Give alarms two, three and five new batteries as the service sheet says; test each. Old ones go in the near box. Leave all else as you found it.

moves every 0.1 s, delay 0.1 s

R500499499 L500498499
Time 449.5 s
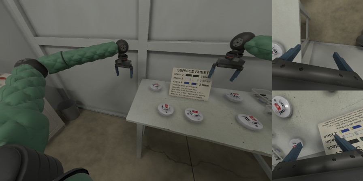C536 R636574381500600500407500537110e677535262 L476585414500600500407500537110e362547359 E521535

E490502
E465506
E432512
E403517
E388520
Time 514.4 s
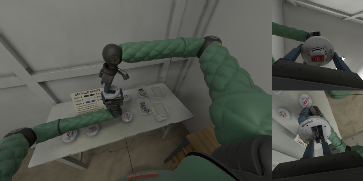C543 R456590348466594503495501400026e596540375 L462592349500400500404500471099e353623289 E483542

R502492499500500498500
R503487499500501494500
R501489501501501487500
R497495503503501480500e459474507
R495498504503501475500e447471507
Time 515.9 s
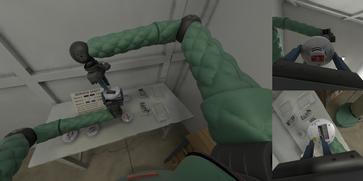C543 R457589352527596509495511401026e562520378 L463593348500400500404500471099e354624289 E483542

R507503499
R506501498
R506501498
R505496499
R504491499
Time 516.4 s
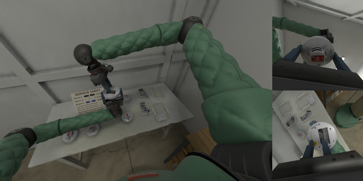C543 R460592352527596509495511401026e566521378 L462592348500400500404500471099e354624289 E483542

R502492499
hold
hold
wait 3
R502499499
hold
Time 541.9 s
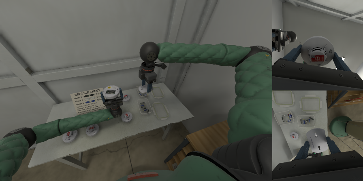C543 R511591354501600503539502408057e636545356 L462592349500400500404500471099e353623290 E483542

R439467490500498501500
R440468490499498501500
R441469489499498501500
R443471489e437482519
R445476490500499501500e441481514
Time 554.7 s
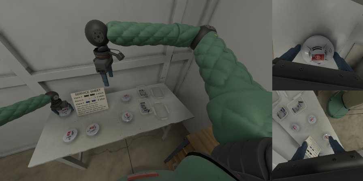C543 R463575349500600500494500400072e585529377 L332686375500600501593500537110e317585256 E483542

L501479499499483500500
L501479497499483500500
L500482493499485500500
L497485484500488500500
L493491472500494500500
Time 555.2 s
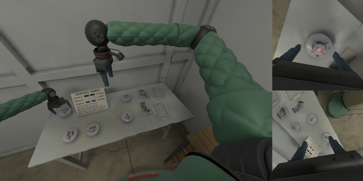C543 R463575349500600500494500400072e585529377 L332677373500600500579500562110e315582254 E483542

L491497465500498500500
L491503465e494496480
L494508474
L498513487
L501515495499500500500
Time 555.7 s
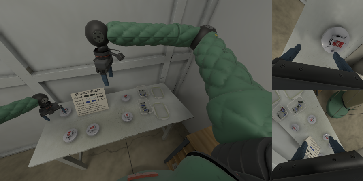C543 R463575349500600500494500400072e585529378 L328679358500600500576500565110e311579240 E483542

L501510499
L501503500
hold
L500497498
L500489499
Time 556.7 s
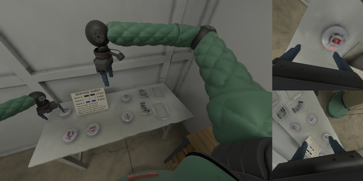C543 R463575349500600500494500400072e585529377 L328671357500600500576500565110e310577238 E483542

hold
hold
hold
hold
L509496493500504500500
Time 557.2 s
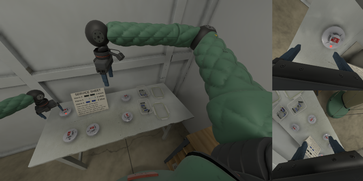C543 R463575349500600500494500400072e585529377 L327669358500600499576500565110e310576237 E483542

L518493486500509500500
L529491476500513500500e498496492
L540489467500517500500e497495486
L547488461500519500500e497496483
L550488459500519500500e497495483
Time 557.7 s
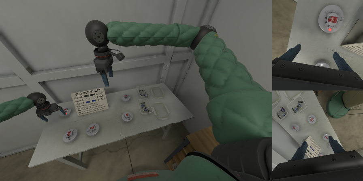C543 R463575349500600500494500400072e585529377 L342665346499600500589501546110e308573230 E483542

L552488458500519500500
L550488459499519500500
L545489463499518499500
L536492471500515499500
L525499480500511499500
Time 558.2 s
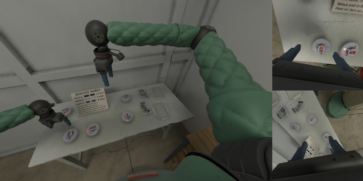C543 R463575349500600500494500400072e585529378 L366659326499600500599501514110e306571220 E483542

L514504489499508500500
L507504495
hold
hold
hold
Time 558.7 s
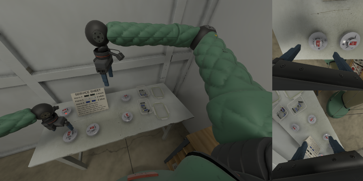C543 R463575349500600500494500400072e585529378 L372661321499600500600501504110e307571219 E483542

hold
hold
hold
L501508500
L501518500
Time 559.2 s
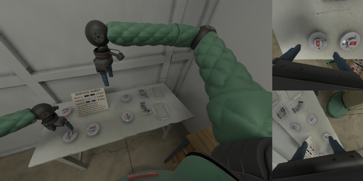C543 R463575349500600500494500400072e585529378 L371661322499600500600501504110e306571219 E483542

L502527499501499500500
L502532500e502511511
L502533500501499499500e503510514
L502532499e503512512
L501528499
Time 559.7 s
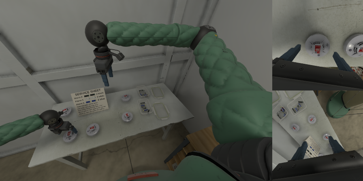C543 R463575349500600500494500400072e585529378 L372678322501600500600499506110e307576223 E483542

L502524499
L501517500
L501510500
L501504499
hold
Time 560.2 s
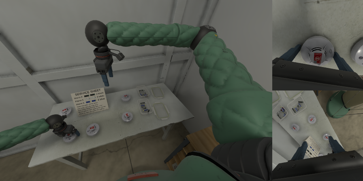C543 R463575349500600500494500400072e585529378 L372688322501600500600499506110e309581225 E483542

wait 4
L501498500
hold
hold
hold
L501498500500500501460
L501498500500500501460
L501499499500500500460
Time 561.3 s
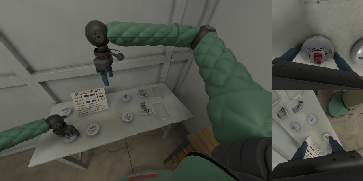C543 R463575349500600500494500400072e585529378 L372688322500600501600500506109e309581225 E483542

L501499499500500500490
L501499499500500500490
L501499499500500500490
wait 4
L501491499
L501481500
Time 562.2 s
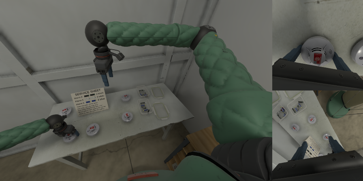C543 R463575349500600500494500400072e585529378 L372688322500600500600500506099e309581225 E483542

L502471502502499501500
L504466506505499502500
L508472517511499505500
L512481529519498508500
L516487538526496510500
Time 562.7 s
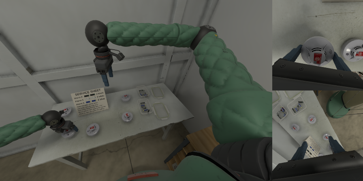C543 R463575349500600500494500400072e585529378 L374675328495599513600504508099e308577223 E483542

L517488541530496510500
L519482542532496511500
L521475541533497511500e508522522
L523468538533497510500e509523523
L524463535533497510500e511527523
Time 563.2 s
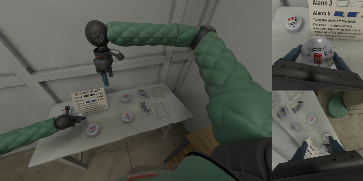C543 R463575349500600500494500400072e585529377 L383666349475575561597515520099e310586230 E483542

L526458531534498510500e513528524
L527455527534498509500
L530450523534499509500
L532448519534499509500
L534446515535499509500e519527531
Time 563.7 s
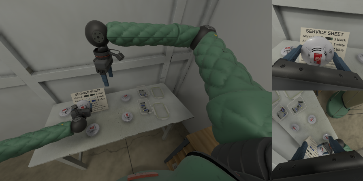C543 R463575349500600500494500400072e585529377 L396642364464523591593514533099e316599242 E483542

L536446510534500509500e521524534
L538447505534500510500e521522534
L540448500534501510500e522520535
L542450496534502510500e523517536
L544453492534502510500e524514537
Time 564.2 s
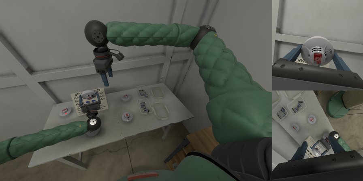C543 R462575349500600500494500400072e584529377 L415615368466461585592506540099e326611258 E483542

L546458488534503510500e526512538
L548462485533503510500e526509539
L548469482532503510500e527507538
L549475479532504511500e527503538
L547482479530504511500e527506533
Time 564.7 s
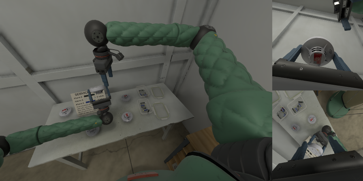C543 R462575349500600500494500400072e584529377 L439595360480414548593499536099e339617276 E483542

L542489480527503510500e526515522
L538494481524503509500e524514518
L532498483520502508500e520505519
L525500486515502506500e515499518
L519500490511502505500
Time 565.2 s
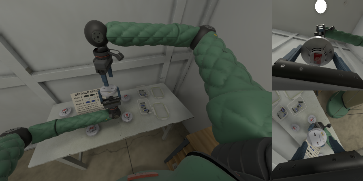C543 R462575349500600500494500400072e584529377 L459592350497400507595499530099e351621288 E483542

L510499495506501503500
L503498497
hold
hold
hold
hold
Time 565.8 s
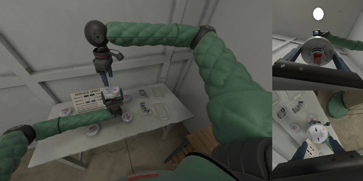C543 R462575349500600500494500400072e584529377 L462592349500400500596500529099e353620292 E483542

hold
L500499499
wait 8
R500498498
hold
R500499498
hold
hold
R500507499
R500516499
R500525500
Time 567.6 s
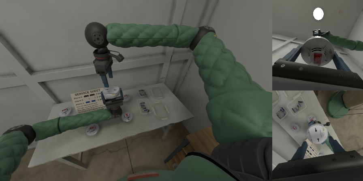C543 R462577348500600500494500400072e584530377 L462592349500400500596500529099e353620292 E483542

R500528500
R500527500500500501500
R500521499
R500512498e500509501
R500506498e500506501
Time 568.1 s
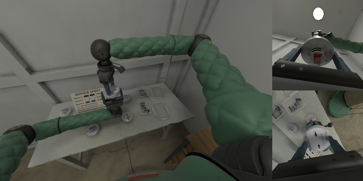C543 R462591349499600500494500400072e584538378 L462592349500400500596500529099e353620291 E483542

R500502498e500505501 L500498498
Re500505501
hold
hold
R500499499500500500460
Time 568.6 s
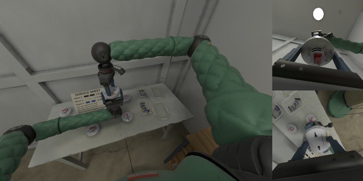C543 R462593349499600500494500400072e584539378 L462593349500400500596500529099e353621292 E483542

R500499499500500500460
R500499499500500500460
R500498499500500500460
R500499498500500500490
R500499498501500500490
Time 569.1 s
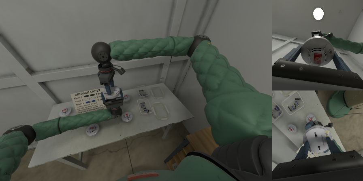C543 R462592349499600499494499400057e584539378 L462593349500400500596500529099e353621291 E483542

R500499498500500500490
R500499499500500500500
hold
hold
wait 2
R500499498500492500500
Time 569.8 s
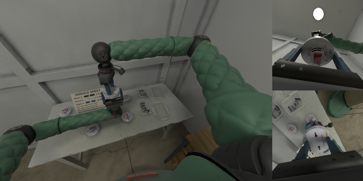C543 R462593349499600500494500400057e584539378 L462593349500400500596500529099e353621292 E483542

R500498498500484500500
R500499499500482500500
R500499499500482500500
R501499499501481500500e499503500
R501498498501481500500
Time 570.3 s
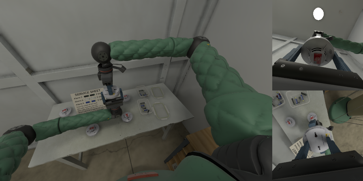C543 R462592349500600499522499402057e584541379 L462593349500400500596500529099e353621291 E483542

R500498498500481500500
R500497499500482500500 L500498499500500500500
R500496499500487500500
R500495498500493500500
R500496498
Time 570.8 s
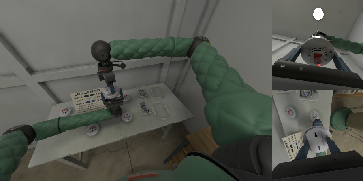C543 R462591349500600499550500413057e584541379 L462592349500400500596500529099e353620292 E483542

hold
R500498499501500500500
hold
R500499499500500500500
R500497499
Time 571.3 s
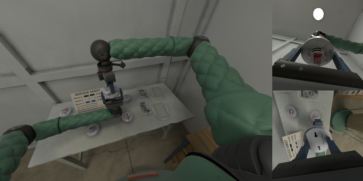C543 R462590349500600500551500414057e584540379 L462592349500400500596500529099e353620292 E483542

R501490499
R500482501
R497478512
R494479527500501500500e498492499
R491487545500503500500e498497500
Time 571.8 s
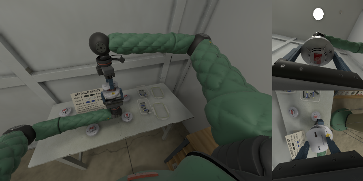C543 R461583353500600500551500414057e584538378 L462592349500400500596500529099e353620292 E483542

R489496555501503500500e495506502
R490507552501503500500e493511503
R491518543501503500500e493514503
R494529530501503500500e494518503
R496539523501504500500
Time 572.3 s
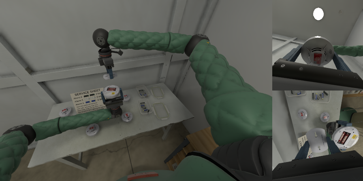C543 R456587378500600499546499411057e582538378 L462592349500400500596500529099e353620291 E483542

R497545517501504500500
R498550513500503500500
R498552510500503501500e495529502
R498554509501503501500
R498555507501503500500
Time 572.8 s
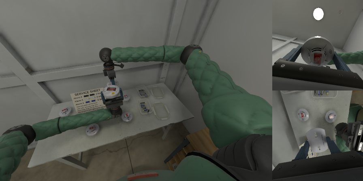C543 R454613387500600499540499408057e581552380 L462592348500400500596500529099e353620291 E483542

R499557505501503500500
R499558505501504500500e493533499
R499559504500504500500e491530499
R499559503500503500500
R500562501500503500500
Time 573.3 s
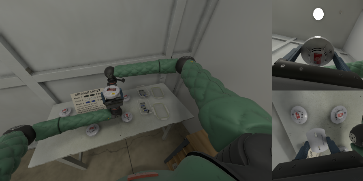C543 R454645390500600499534499406057e578567379 L462592348500400500596500529099e353620291 E483542

R500561501501503501500
R500561501501502500500e488534495
R500554500501502500500e487527496
R500546500
R501535499
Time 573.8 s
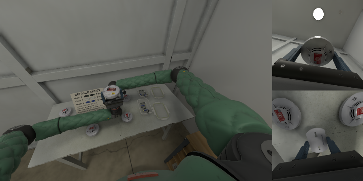C543 R453678391500600500530500405057e574584377 L462592348500400500596500529099e353620291 E483542

R500523499
R500515499
R500510499
R500505499
hold
